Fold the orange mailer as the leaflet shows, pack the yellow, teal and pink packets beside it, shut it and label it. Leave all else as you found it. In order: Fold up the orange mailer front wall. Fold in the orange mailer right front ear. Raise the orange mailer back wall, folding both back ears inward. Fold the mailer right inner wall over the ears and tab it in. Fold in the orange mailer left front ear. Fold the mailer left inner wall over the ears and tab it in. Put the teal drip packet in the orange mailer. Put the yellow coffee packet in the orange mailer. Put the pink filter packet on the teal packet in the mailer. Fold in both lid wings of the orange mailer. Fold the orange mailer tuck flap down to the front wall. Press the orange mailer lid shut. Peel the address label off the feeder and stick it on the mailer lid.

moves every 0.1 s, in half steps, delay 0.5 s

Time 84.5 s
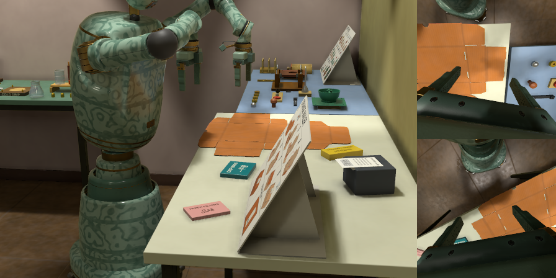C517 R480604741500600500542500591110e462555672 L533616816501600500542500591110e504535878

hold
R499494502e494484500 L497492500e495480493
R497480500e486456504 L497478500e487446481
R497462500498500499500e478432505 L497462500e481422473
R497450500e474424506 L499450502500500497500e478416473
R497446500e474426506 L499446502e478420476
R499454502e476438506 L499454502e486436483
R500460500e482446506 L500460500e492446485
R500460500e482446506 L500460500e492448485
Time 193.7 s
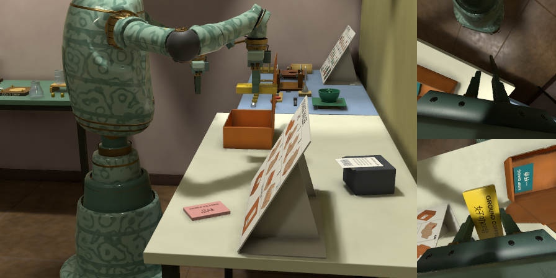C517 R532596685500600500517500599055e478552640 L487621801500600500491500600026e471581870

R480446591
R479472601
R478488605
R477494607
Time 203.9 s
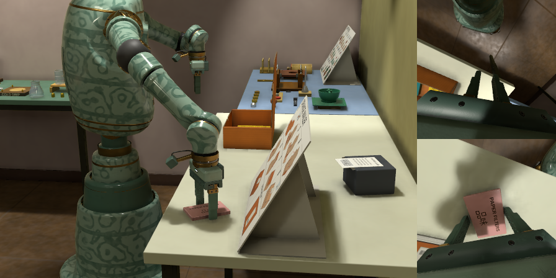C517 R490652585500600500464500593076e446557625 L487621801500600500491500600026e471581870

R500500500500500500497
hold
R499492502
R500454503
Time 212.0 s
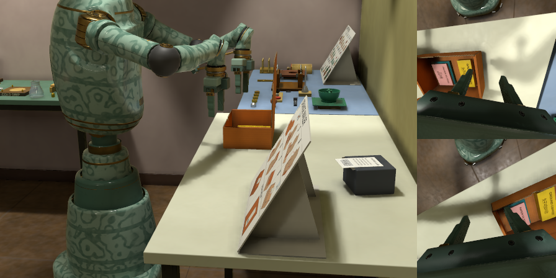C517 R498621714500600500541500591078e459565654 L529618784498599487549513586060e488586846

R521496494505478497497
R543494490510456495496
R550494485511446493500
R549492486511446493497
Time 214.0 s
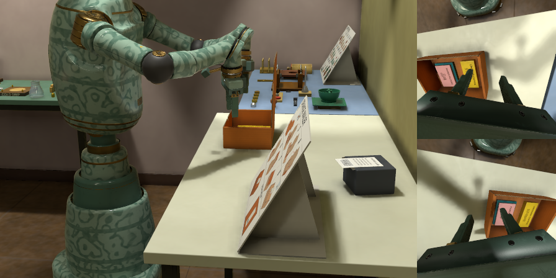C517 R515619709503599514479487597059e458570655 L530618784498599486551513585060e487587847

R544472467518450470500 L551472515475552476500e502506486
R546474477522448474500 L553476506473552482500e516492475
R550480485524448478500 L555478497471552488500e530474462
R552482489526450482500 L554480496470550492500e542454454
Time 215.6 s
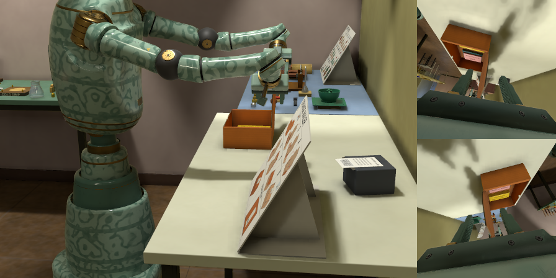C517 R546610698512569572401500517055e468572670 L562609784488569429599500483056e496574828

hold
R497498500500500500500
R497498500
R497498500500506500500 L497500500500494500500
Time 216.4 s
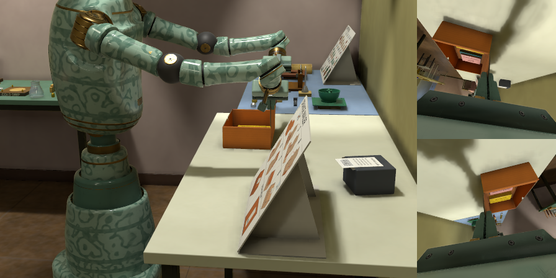C517 R546613701512569571401500517002e468574671 L562612781488569429599500483002e496576827

R478500510499564502500 L473500495502438501500
R473502516499572502500 L468500488502428501500e428576520
R473502519499572502500 L468502485502428501500e435564499
R479502524499570504500e477520496 L473502482502428501500e446552480
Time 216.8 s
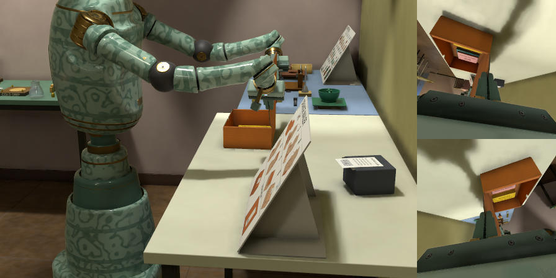C517 R544613702527570567407500537002e458582661 L559612781504569428600499505002e488591834

R484504528499570504500e499530523 L477502478502430501500e457542461
R488506532500570503500e516538546 L480502475500430500500e463534439
R490506533500570500500e529546567 L482504472498430499500
R491510535501570496500 L481506470497432495500
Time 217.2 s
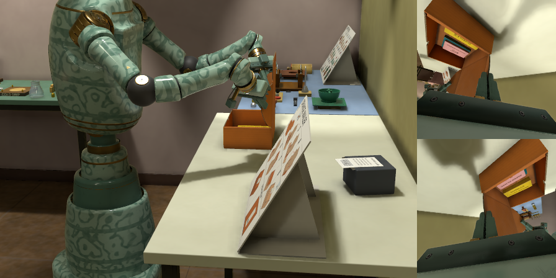C517 R539613705557569545438501578002e443587651 L553612779539569439585499553002e472607839

R491514535500568487500 L479510472495434488500
R482524527499548470500 L474520481489452470500e443526483
R470538516495522448500e448540505 L466534494488478450500e433530566
R465548507490502438500 L461544503490498438500
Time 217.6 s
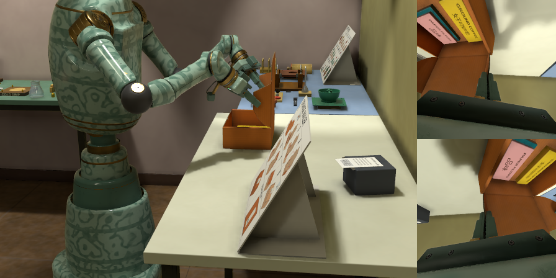C517 R536612710572568514481501598002e445596660 L549612775564568464550499587002e463616827

R467552501487496439500 L465548507494506437500e445510601
R473546501486494451500 L473542503496510449500e466502571
R485526503492496475500 L484524500499508473500e483500533
L494508498
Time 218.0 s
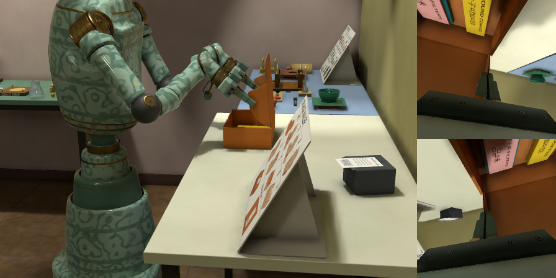C517 R533615716583552480524499597002e442607672 L544615771585552492509502600002e450622824

L498502496
hold
R500504503499498502522
hold
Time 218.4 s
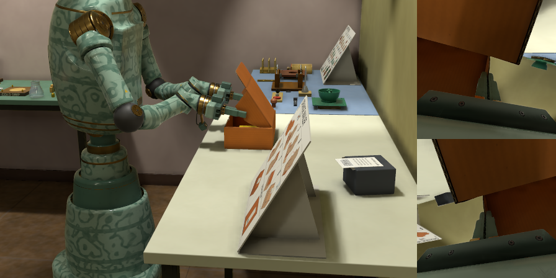C517 R526624717598511481520497598002e433611668 L537623772598511486514503599002e442623839

hold
hold
R485498503
R444492510
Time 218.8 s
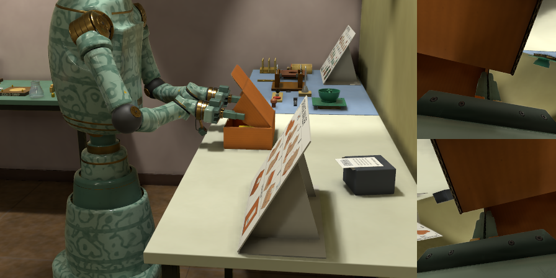C517 R526624717597511480520497598004e433611669 L537623772598511486513503599002e441623839

R421484506495498509500e459504480
R443472480481492526503e479476451
R477464454468484541500e503450432
R500460439460480550500e521432426
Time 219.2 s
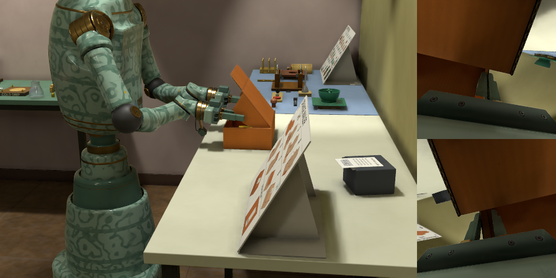C517 R525624718598512481519498598024e432611668 L537623772598511486514502599002e441623839

R509454437456476554500e535420435
R517444446455474556500e547416451
R527434465456468552507e562418471
R539422491457462544500e580422495
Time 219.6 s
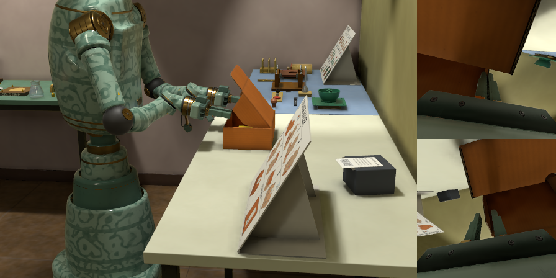C517 R513620716596522484514509599027e427607659 L537623772598511485514502599002e442623839

R548416512458460540512e593424514
R550412525459458539500
R545418536462456536504
R538434557466456534500
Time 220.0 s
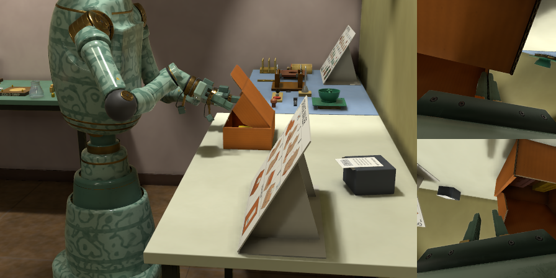C517 R515610704584553488487541590034e436590648 L537623772598511485514502599002e441623839

R533456578468458531500
R523480596475462526500
R514496607480466523500
R511502610483468520500
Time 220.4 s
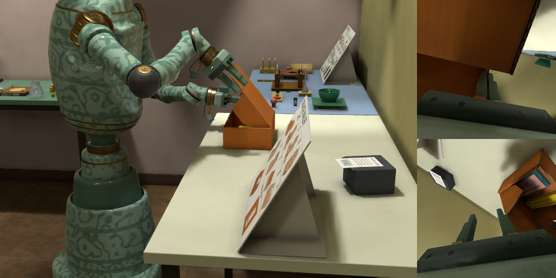C517 R526592706568573490449557564050e456573654 L537623772598511485514502599002e441623839

R500510595487472518500
R467534556496484517500
R451554521501496517500e496526502
R462562504502500513500
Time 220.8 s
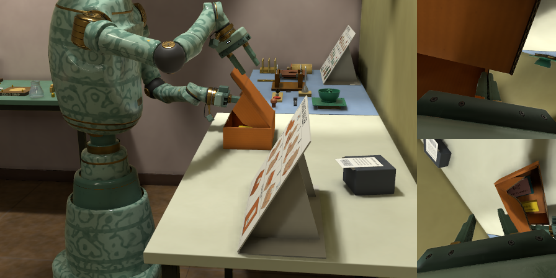C517 R532584724553584492421553532050e472562672 L537623772598511485514502599002e442623839

R484564500500500506513
R505564497499502492500
R518564494501502493515
R522566493504502514500
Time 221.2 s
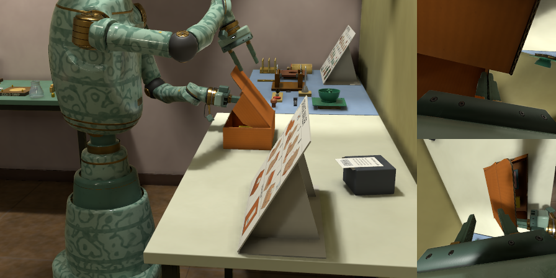C517 R528591740541591493410541515049e476561682 L537623772598511485515502599002e442623839

R524564494503500518489
R524548494498500490500
R524524494494502461477
R519508493494502455500
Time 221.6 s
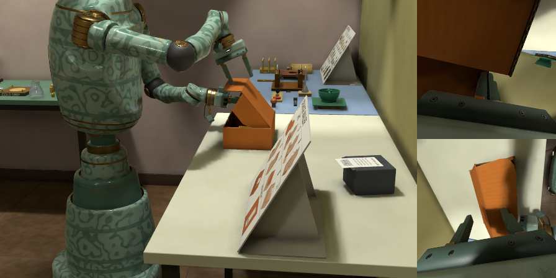C517 R527601740541591493410542515069e474570682 L537624772598511485515502599002e442623840

R514502496496500465490
R510502498497500482482
hold
hold
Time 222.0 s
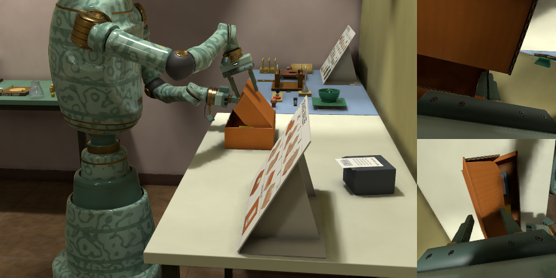C517 R532612739545589492412546515035e472577683 L538624772598512486514501599002e442623839

L498500499497500500522
hold
L500500500499502502500
hold
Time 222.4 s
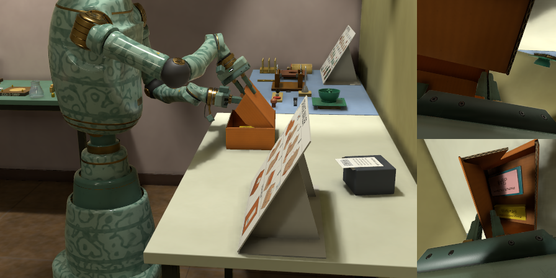C517 R534612739559580490421560513018e470579681 L537624772598512486514501599002e442623839

R497508500501502496500 L485496503
R490516499498502487500 L445492508
R482524500495500478500 L429486521501500508500
R475534502495500466500 L458482540503500527503e478496531
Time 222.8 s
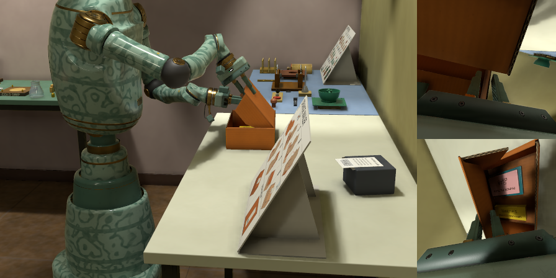C517 R534612739559580490421560513018e470579681 L537624772598512486513502599024e441623839

R472542502494502461500 L500480555508500546500e511494518
R473548503496502462500 L530478563512502557500e533498483
R475550502497500473505 L543476566513504564503e559496459
R476546503500500500500 L546474569512504569500e587488438
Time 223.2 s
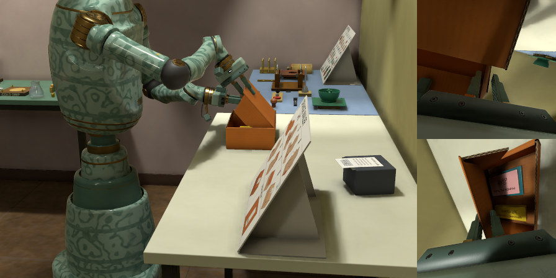C517 R533614739564576489425565512018e468582680 L530623773598513486514502599024e434624842

R480538502505500528500 L540474561512504560500e591480431
R483526501509500548500 L521484534507504535500e557486452
R486512501510500556506 Le521494481
R487506502510500559500 L500498503
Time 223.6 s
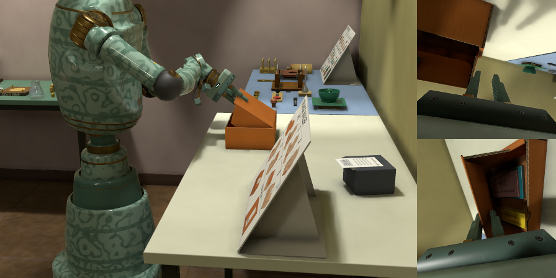C517 R526623740583554486447584509024e463591679 L532618787584552487515501599030e441623841

R487502502510500559503 L502498501500498500500
R489500504511500554500
R490498502510500550508
R490498502508500552500
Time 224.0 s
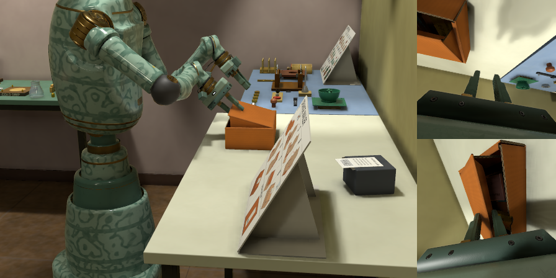C517 R523629741564576489425565512031e464590680 L537615795566574488518500598030e453621832

R490498502510500550514
R490502502510500550500
R490504502508500543500
R493502502505500525500
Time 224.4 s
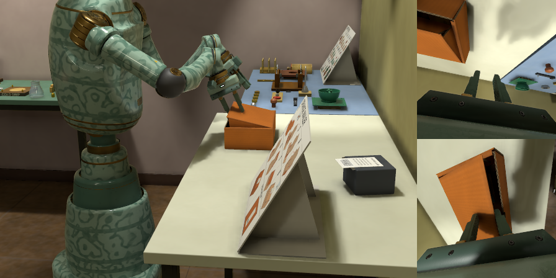C517 R521629741529596495406530516043e468585683 L537615795566574489517500599030e453620831

hold
hold
hold
R498506499502500513514
